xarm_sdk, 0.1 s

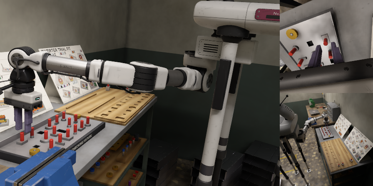R 643 532 938, 0 0 -100, 100 8 0, 26. Camera -30 1107 1294, 42 -87 -25, -89 -45 9
arm.set_servo_cartesian([643.5, 531.5, 938.3, 179.8, -0.2, 94.8])
arm.set_gripper_position(201)

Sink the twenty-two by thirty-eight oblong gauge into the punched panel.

arm.set_servo_cartesian([656.3, 484.1, 948.9, 179.8, -0.2, 93.4])
